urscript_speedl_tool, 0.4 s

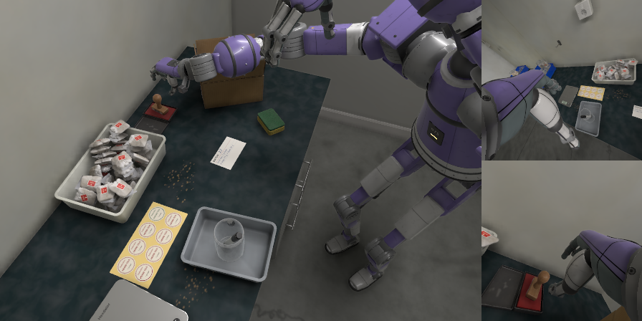R -270 747 889, -35 91 23, -76 -41 50, 40, tips 16 9 124, 15 84 125, 6 44 74, -10 40 66. L 91 314 477, 0 100 0, 90 0 43, 96, tips 15 12 123, 21 -106 124, 4 -106 125, -13 -107 122. Camera 901, -1 80 60, 100 1 0

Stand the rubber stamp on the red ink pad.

speedl(in_tool([-0.007, -0.011, -0.046, 0.00, 0.00, 0.00]), a=5) # right
rq_move(149) # right
set_thumb([-0.002, 0.000, 0.000]) # right
set_index([0.000, 0.000, 0.000]) # right
set_middle([0.000, 0.000, 0.000]) # right
set_ring([0.000, 0.000, 0.000]) # right
speedl(in_tool([0.000, 0.000, 0.000, 0.00, 0.00, 0.00]), a=5) # left
rq_move(0) # left
set_thumb([0.000, 0.000, 0.000]) # left
set_index([0.000, 0.000, 0.000]) # left
set_middle([0.000, 0.000, 0.000]) # left
set_ring([0.000, 0.000, 0.000]) # left
